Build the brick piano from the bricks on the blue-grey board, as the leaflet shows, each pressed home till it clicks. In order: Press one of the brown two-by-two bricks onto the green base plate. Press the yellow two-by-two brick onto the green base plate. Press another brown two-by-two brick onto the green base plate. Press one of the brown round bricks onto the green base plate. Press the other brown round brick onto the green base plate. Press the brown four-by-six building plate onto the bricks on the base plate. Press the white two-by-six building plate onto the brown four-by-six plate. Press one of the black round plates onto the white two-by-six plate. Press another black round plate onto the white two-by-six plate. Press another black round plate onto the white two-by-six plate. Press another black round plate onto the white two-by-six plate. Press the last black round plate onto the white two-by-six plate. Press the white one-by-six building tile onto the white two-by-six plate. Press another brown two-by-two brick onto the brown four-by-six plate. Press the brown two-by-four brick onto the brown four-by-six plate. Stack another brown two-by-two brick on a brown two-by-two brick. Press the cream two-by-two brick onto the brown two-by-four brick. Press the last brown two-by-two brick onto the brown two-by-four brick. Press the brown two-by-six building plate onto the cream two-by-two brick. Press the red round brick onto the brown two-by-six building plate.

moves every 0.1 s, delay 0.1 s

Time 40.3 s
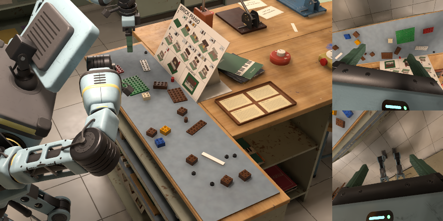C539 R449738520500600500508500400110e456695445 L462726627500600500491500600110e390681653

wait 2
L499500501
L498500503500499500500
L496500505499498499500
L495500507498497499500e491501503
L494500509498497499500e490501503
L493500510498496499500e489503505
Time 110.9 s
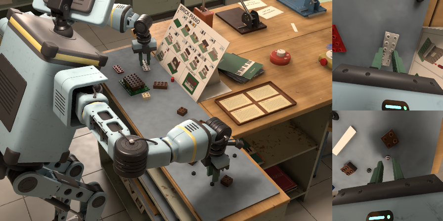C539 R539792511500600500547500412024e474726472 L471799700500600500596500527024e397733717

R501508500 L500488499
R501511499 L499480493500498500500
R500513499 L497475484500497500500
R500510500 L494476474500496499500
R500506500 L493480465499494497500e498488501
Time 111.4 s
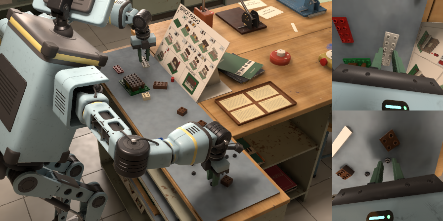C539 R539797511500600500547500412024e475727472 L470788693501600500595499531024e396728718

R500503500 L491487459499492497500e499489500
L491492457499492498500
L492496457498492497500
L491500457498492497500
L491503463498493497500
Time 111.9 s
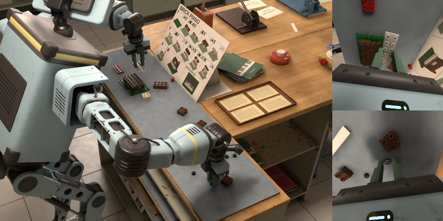C539 R539798511499600500547500412024e475726472 L465784670507600498589494545024e398725716

L493506470498495497500
L496508482498497498500
L499507493499498498500
L499504498
L499502500
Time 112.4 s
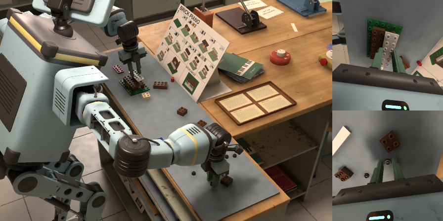C539 R539798511500600500547500412024e475726472 L463787662512599497586492550024e400728715

hold
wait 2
L501501500
L501502499
hold
L500502500
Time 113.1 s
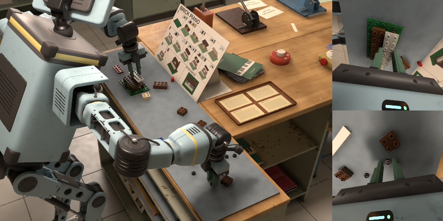C539 R539798511500600500547500412024e475726472 L463788661512599497586492550024e400728715

L501502500
hold
L502501499
L502502499
L501502499501499502500
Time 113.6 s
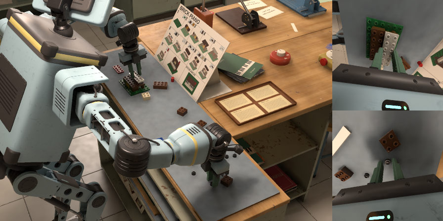C539 R539798511500600500547500412024e475726472 L464789661512599497586492550024e401729715

L501502500502500505500
L501503500502500507500
L501504500502500508500e513496491
L500505499501500505500
L500506500500500502500
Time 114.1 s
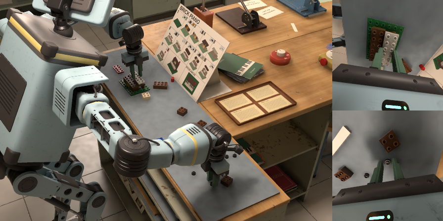C539 R539798511500600500547500412024e475727472 L464790661502600500586498550024e405728712

L499508500
L499510500
L499513500
L499515500
L499517500
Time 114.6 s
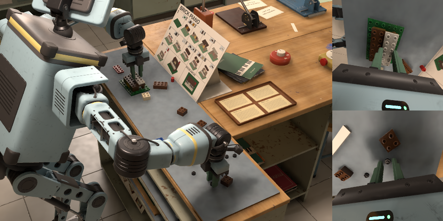C539 R539798511500600500547500412024e475727472 L464790661501600500586499550025e406728711

L499517500
L499517500
L499519500
L499521500
L501501501500500500500
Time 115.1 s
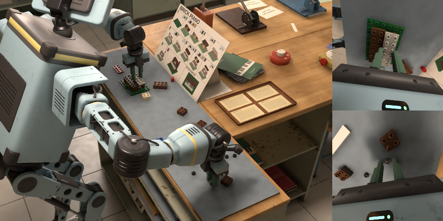C539 R539797511500600500547500412024e475727472 L464791661501600500586499550024e406728711

L500501500
hold
L499501499
hold
hold
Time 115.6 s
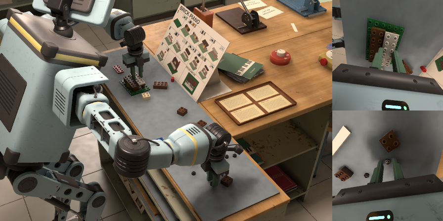C539 R539798511500600500547500412024e475727472 L465791661501600500586499550024e406729711

R500501500500500500476 L500501500500500501510
L499501500
hold
hold
hold
R500494501 L499496500
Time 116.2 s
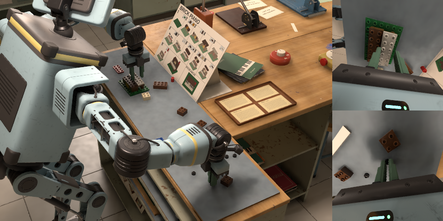C539 R539798511500600500547500412008e475727472 L464791661500600500586500550034e406729711

R499486503 L498488500499500501500
R494479511 L493477502499499501500
R489475522 L485469504500497500500
R483476534 L473469507500495500500
R479481543 L462473512500494500500e469482517
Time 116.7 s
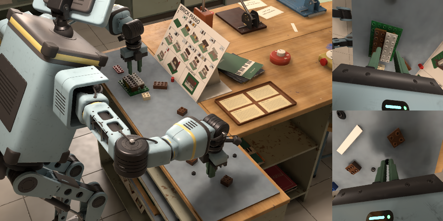C539 R536788518500600500547500412008e475726472 L459781662499600500585501553034e400723715

R477487547500499500500 L457481519500492500500
R476492548 L458487525500490500500
R475495548 L469492535500489501500
R476497547 L483496544500489501500
R476498548 L499500549500490501500e472502508
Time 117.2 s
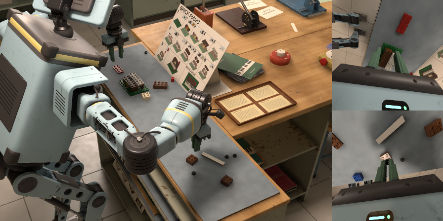C539 R524782541500600499547499412008e482728477 L441772674500600500576500565034e382719723

R476499548501499501500 L512503549500491500500e484502504
R476500548 L521504547500492500500e497503501
R476501548 L525505545500493500500e506504499
R476501548e530505539 L528507543500494500500e512505497
R475500548500499500500 L530508542501495500500e520503495
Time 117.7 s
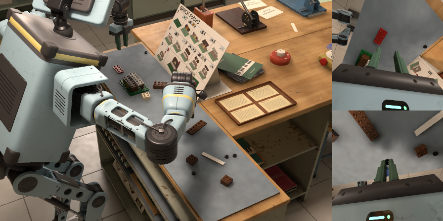C539 R510782568500600500548500412008e497732492 L447774700499600499564501577034e375721725

R476499548 L531511540501495500500e522505494
R475500548 L532514540501495499500e527505492
R475501547 L531520537500496499500
R476500548 L531523535500496499500
R476501548501499500500 L523528527501497500500
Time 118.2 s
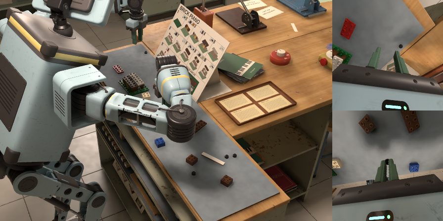C539 R497782594500600500549500413008e511733519 L464780722499600499556502583034e387724722

R475500548501499499500 L516527517
R474499547501499498500 L508521507501499499500
R474499548502499498500e500499556 L503514502
R475500548502500497500e496497555 L501506501
R475500547502500497500e491497555 L501502500
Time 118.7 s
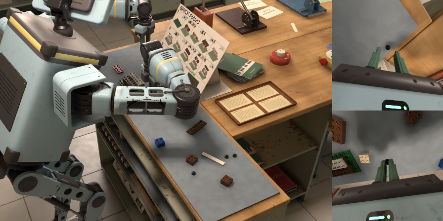C539 R482782623502600501550500413008e514735557 L471793731499600499553501585034e396732718

R475500547503499497500
R475501546502499497500
R478503541502500497500
R483506533502500497500
R489508520502499498500
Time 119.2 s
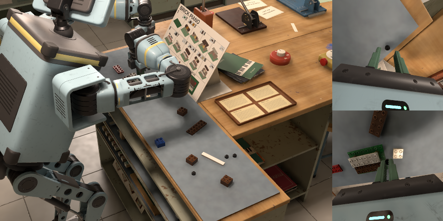C539 R470782646508600504550499414008e507735579 L471793731500600499553501585034e396732718

R494508508502499499500
R498506502502500499500
hold
hold
hold
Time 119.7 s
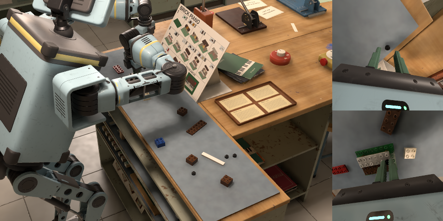C539 R466786651510599506551500414008e504737584 L471793731500600499553501585034e396732718

R499501499
R498502498
R498502499
R500502500
R502503501
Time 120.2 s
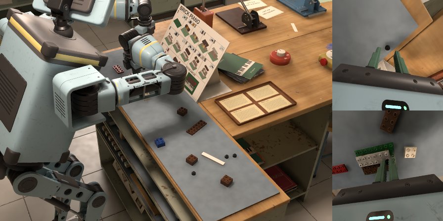C539 R466787651510599506551500414008e504737584 L471793731500600499553501585034e396732718

R503503501
R502502501497500504500
R500502500494500510500
R500503500495500509500
R500505500
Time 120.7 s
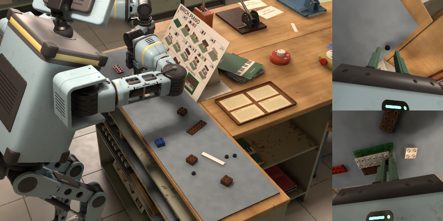C539 R467787651501600501551500414008e504739584 L471793731500600499553501585034e396732718

R500506500
R500506500
R500508500
R500511500e499502501
R500500500
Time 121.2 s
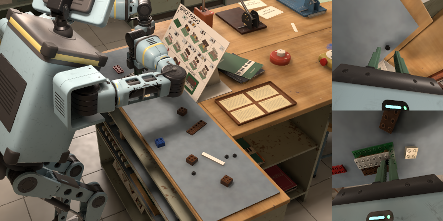C539 R467788651500600501551500414008e504739584 L471793731500600500553501585034e396732718

hold
hold
hold
hold
hold
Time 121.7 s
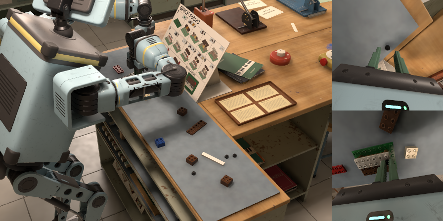C539 R467788651500600500551500414008e504739584 L471793731500600499553501585034e396732718

R500500500500500500516 L500500500500500500489
hold
hold
hold
R501498499 L500501500
R502492498 L500505500
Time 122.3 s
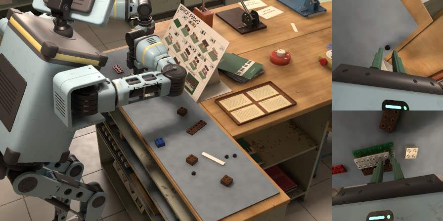C539 R467788651500600500551500414024e504739584 L471793731500600499553501585023e396732718

R506487494 L500510500
R516488483 L500512500
R525491472 L500512499
R532495465499501500500 L501508499
R535498463 L501504500
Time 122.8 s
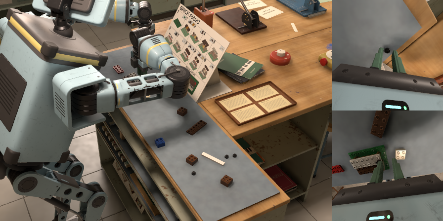C539 R475783642500600500551500414024e510737571 L471798731499600499553501585023e396735717

R536500462 L500502500
R536501461
R535500461500501501500
R536500461
R535500462e501494453
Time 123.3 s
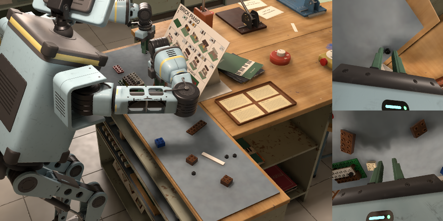C539 R495782621499600500549501413024e515737544 L471799731500600499553501585023e396735717

R535500462
R536500461
R536500461499501499500
R536500462 L500500500
R536500462500501500500
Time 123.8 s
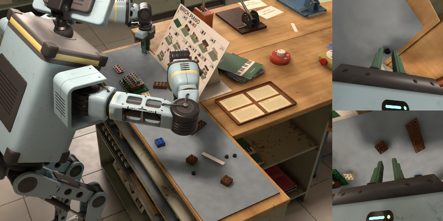C539 R514783600500600500549500413024e512735521 L471799731500600499553501585023e396735717

R536500461
R535500461
R535500462e489494474
R536500462e490493478
R536500462499501500500
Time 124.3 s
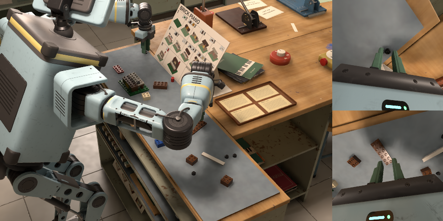C539 R532783580499600500548501412024e507734508 L471799731500600499553501585023e396735717

R535501462
R535502462
R535504461500501499500
R535507462
R532511465
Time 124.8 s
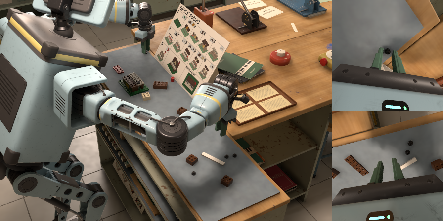C539 R551783559499600500547500412024e503733500 L471799731500600499553501585023e396735717

R524515473
R516517483
R508514492
R502509498
R500504500
